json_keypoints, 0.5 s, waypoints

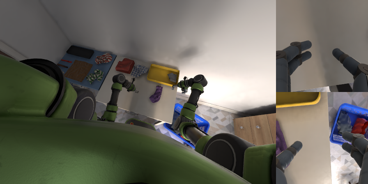R 549 -233 870, 5 0 -100, 2 -100 0, 77, tips 0 -48 145, 12 47 147, -12 47 146. L 414 173 872, 22 -8 -97, -19 -98 4, 40, tips 0 29 145, 12 -28 147, -12 -28 147. Base. Camera 89 18 1670, 37 12 -92, 31 -95 0
{"right": {"points": [543.3, -232.9, 989.6, 548.2, -184.5, 869.6, 550.2, -281.7, 869.9], "thumb": [0.0, -47.6, 145.4], "index": [11.5, 46.5, 146.7], "middle": [-11.5, 46.8, 146.4]}, "left": {"points": [387.6, 182.1, 988.8, 408.5, 143.2, 873.3, 420.0, 201.9, 871.1], "thumb": [0.0, 29.1, 145.5], "index": [11.5, -28.0, 146.7], "middle": [-11.5, -27.8, 146.7]}, "base": [0.0, 0.0, 0.000]}

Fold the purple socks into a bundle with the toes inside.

{"right": {"points": [612.9, -56.9, 934.0, 571.2, -15.7, 818.5, 573.1, -112.9, 824.2], "thumb": [0.0, -47.7, 145.4], "index": [11.5, 46.9, 146.7], "middle": [-11.5, 47.2, 146.4]}, "left": {"points": [387.6, 182.4, 988.7, 408.4, 143.4, 873.2, 420.0, 202.2, 871.0], "thumb": [0.0, 28.7, 145.3], "index": [11.5, -28.1, 146.7], "middle": [-11.5, -27.5, 146.6]}, "base": [0.0, 0.1, 0.000]}
